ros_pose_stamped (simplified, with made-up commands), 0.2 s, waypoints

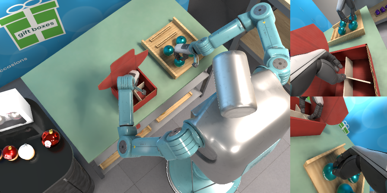R 480 -124 81, 0 0 -100, 93 36 1, 4, tips 15 34 124, 24 53 125, 6 53 124. L 499 156 75, -7 8 -99, -66 74 10, 19, tips 15 -30 125, 21 -63 125, 4 -64 125. Base. Camera -113 542 1736, 30 -22 -93, -60 -80 0
right_pose: {position: {x: 0.4802, y: -0.1238, z: 0.0810}, orientation: {x: 0.564, y: 0.826, z: 0.003, w: 0.001}}
right_gripper: {position: 0.0037}
right_thumb: {thumb_x: 0.0155, thumb_y: 0.0344, thumb_z: 0.1242}
right_index: {index_x: 0.0236, index_y: 0.0528, index_z: 0.1250}
right_middle: {middle_x: 0.0062, middle_y: 0.0534, middle_z: 0.1244}
left_pose: {position: {x: 0.4986, y: 0.1559, z: 0.0755}, orientation: {x: 0.355, y: -0.933, z: -0.049, w: 0.018}}
left_gripper: {position: 0.0187}
left_thumb: {thumb_x: 0.0149, thumb_y: -0.0297, thumb_z: 0.1245}
left_index: {index_x: 0.0210, index_y: -0.0632, index_z: 0.1253}
left_middle: {middle_x: 0.0043, middle_y: -0.0638, middle_z: 0.1251}
base: {forward: 0.0000, left: 0.0000, turn_left: 0.000}

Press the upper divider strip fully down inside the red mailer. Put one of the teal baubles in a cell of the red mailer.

right_pose: {position: {x: 0.4798, y: -0.1210, z: 0.0870}, orientation: {x: 0.564, y: 0.826, z: 0.001, w: -0.001}}
right_gripper: {position: 0.0000}
right_thumb: {thumb_x: 0.0165, thumb_y: 0.0455, thumb_z: 0.1208}
right_index: {index_x: 0.0226, index_y: 0.0488, index_z: 0.1230}
right_middle: {middle_x: 0.0062, middle_y: 0.0506, middle_z: 0.1230}
left_pose: {position: {x: 0.4970, y: 0.1571, z: 0.0755}, orientation: {x: 0.354, y: -0.934, z: -0.047, w: 0.019}}
left_thumb: {thumb_x: 0.0149, thumb_y: -0.0307, thumb_z: 0.1235}
left_index: {index_x: 0.0209, index_y: -0.0639, index_z: 0.1259}
left_middle: {middle_x: 0.0042, middle_y: -0.0637, middle_z: 0.1251}
base: {forward: 0.0002, left: 0.0000, turn_left: 0.000}
